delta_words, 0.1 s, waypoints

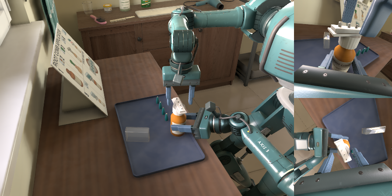R 87 490 641, 0 100 -1, -100 0 -2, 60. L 83 586 642, -90 25 36, 38 0 93, 52. Base. Camera 637, -3 59 80, 100 4 0

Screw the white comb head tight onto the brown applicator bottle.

R left 1 down 27 ccw 9 close 10 L down 2 tipright 1 close 5
